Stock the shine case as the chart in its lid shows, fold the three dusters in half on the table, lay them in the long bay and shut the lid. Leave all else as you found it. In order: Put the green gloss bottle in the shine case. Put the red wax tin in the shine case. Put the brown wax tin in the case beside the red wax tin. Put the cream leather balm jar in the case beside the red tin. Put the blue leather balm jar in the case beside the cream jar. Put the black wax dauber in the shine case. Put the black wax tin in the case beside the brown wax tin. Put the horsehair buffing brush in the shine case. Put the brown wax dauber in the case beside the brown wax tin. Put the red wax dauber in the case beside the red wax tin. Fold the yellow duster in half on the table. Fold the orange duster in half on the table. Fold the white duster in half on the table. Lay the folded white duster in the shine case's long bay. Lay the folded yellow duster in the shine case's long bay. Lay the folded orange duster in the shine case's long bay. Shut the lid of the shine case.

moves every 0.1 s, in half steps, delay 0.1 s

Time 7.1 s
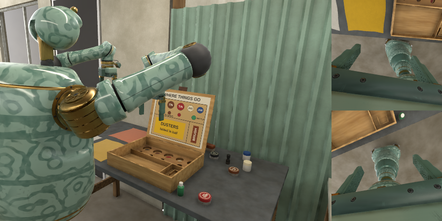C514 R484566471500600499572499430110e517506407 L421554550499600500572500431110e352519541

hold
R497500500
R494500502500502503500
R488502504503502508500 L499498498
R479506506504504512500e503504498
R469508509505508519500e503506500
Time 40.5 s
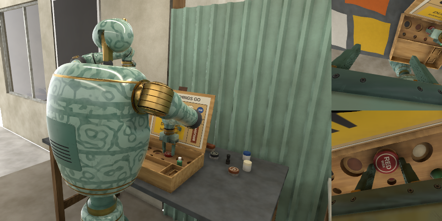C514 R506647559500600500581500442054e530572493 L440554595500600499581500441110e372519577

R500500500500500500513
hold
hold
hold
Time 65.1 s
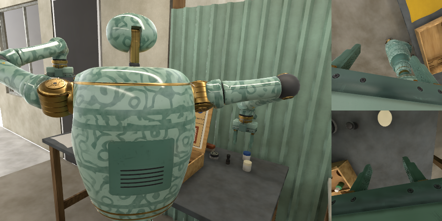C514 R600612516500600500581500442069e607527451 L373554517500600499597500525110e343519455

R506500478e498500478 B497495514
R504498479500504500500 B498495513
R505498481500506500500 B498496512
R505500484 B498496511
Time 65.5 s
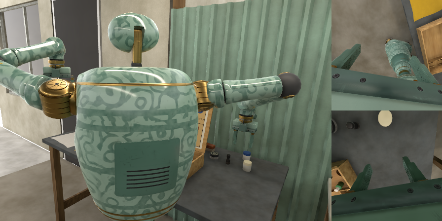C514 R600612516500600500581500442069e608526451 L372554512500600499596500529110e345519449

R503500485500504500500 B498496510
R503500485 B498496509
R503500488500504500500 B498497508
R504498489 B499498507
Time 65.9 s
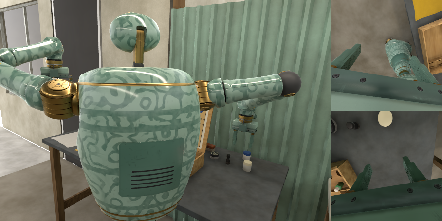C514 R600613516500600500582500442069e609524452 L371554509500600499595500532110e346519444

R503498490500502500500 B499498506
R501500492 B499498505
R501500492500502500500 B499498504
R502500493 B499499503
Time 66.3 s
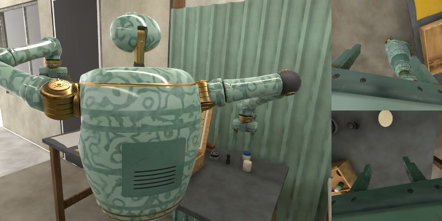C514 R600612516500600500581500442069e609523453 L371554507500600499594500534110e347519441

B500499502
hold
hold
hold
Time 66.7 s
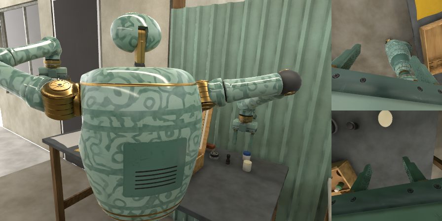C514 R600613517500600500581500442069e610523453 L371554507500600499594500534110e347519441

R500498497
hold
hold
hold
R500502500e498494504 L500502500
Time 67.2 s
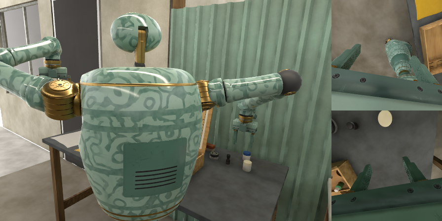C514 R600612516500600500581500442069e610523453 L371554507500600499594500534110e347519441

R500512500e492478519 L500512500e500504500
R500526500e484474532 L498528501e499514498
R500538500e481484537 L498542501e497528500
R498548501e481496540 L498552501e494536499
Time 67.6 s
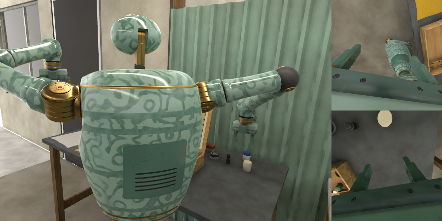C514 R601617516500600500581500442069e607519458 L371559507500600499594500534110e347522440

R500550500e482506539 L500552500e496538501
R500544500500500500500e483512531 L502544499499500498500e494538502
R500540500e486516524 L502540499e495538504
R500536500e485518519 L500536500e495536504
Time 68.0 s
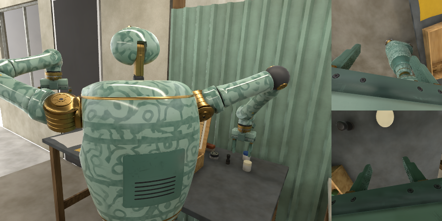C514 R600627516500600499581499442069e603521466 L371570507500600499594500534110e346530441

R500538500e484520522 L500540500e494538502
R500540500e484520522 L500542500e494538502
R500540500e484522522 L500540500e494538502
R502540499e483522523 L499540498e494540502
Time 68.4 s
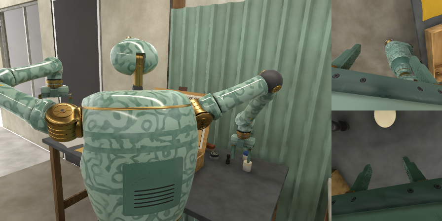C514 R600635516500600500581499442069e601525469 L371577507501600499594500534110e345537441

R502540499500498500500e483522523 L500540497e493540501
R499536498e482520522 L500534497e493536501
R499526498e479516516 L500522497501500502500e496530501
Re485506509 L502510496
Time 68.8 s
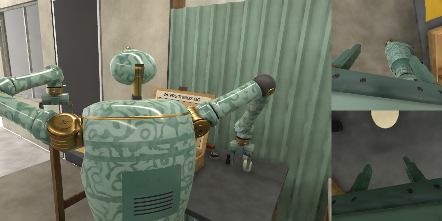C514 R600644516500600499582499442069e596530475 L371586507500600499594500534110e343547441

hold
hold
L502500499
hold
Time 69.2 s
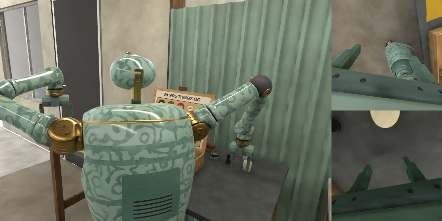C514 R600645516500600500582500442069e595530475 L371587506500600499594500534110e343547441

hold
R506500505
R513500513
R519502521
